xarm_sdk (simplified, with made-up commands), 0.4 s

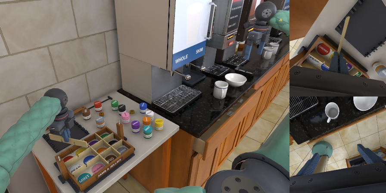R 508 -538 329, 0 0 -100, 0 -100 0, 110. L 755 410 85, 1 0 -100, 62 -78 0, 3. Base. Camera 6 503 717, 70 -48 -53, -58 -82 -2
right.set_servo_cartesian([508.4, -538.3, 328.8, -179.9, 0.2, 0.0])
right.set_gripper_position(850)
left.set_servo_cartesian([755.1, 410.0, 85.4, 179.7, -0.3, 38.6])
left.set_gripper_position(21)
base.move(0.0, 0.0, 0.0)

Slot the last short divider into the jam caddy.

right.set_servo_cartesian([507.7, -538.0, 329.2, -180.0, 0.1, 0.0])
left.set_servo_cartesian([660.0, 396.0, 83.2, 179.8, -0.3, 12.6])
left.set_gripper_position(0)
